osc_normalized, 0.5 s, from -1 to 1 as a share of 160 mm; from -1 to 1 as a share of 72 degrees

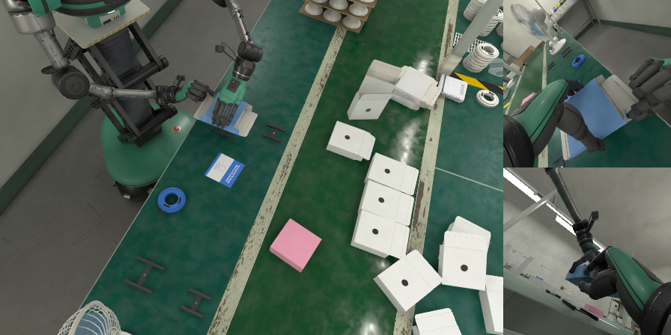R 430 94 67, 92 34 -18, 17 6 98, 7, tips 15 31 124, 15 62 125, 6 44 74, -9 40 66, -21 39 59. L 517 71 89, -3 -7 -100, -24 97 -6, 96, tips 15 18 119, 21 -110 122, 4 -108 124, -13 -109 120, -28 -103 103. Base. Camera 1069 -484 1039, -30 41 -86, 74 67 6

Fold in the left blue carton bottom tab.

[0.125, 0.003, -0.004, 0.000, 0.000, 0.000, 0.85, 0.000, 0.000, 0.000, 0.000, 0.000, 0.000, 0.000, 0.000, 0.000, 0.000, 0.000, 0.000, 0.000, 0.000, 0.000, 0.000, 0.000, 0.000, 0.000, 0.000, 0.000, -1.00, 0.000, 0.000, 0.000, 0.000, 0.000, 0.000, 0.000, 0.000, 0.000, 0.000, 0.000, 0.000, 0.000, 0.000, 0.000, 0.000, 0.000, 0.000]
